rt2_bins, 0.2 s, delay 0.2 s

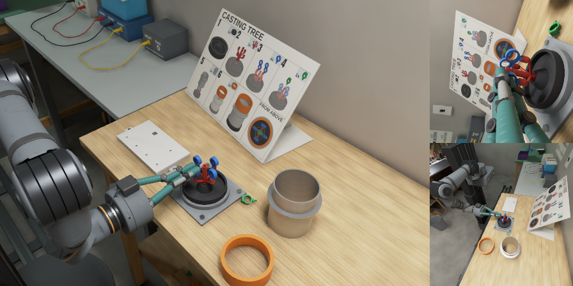R 374 -368 954, 100 -2 -1, -2 -86 -51, 4. Base. Camera 4 -857 1575, 50 56 -66, 75 -66 1

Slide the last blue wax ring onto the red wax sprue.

0 128 128 128 128 128 128 218 128 128 128
